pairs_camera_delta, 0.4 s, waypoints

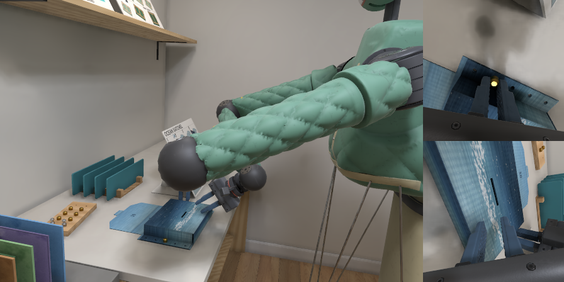R -33 222 1097, -80 51 33, -54 -84 -1, 23. L -103 234 1211, -6 99 14, 100 6 0, 13. Base. Camera 517, 5 -97 -22

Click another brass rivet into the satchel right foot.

R: position x=-1 y=+2 z=+1 rotation rx=+0.0 ry=+0.1 rz=-0.3 grip=+1 | L: position x=-1 y=-5 z=-2 rotation rx=+2.4 ry=+8.6 rz=+1.6 grip=+15
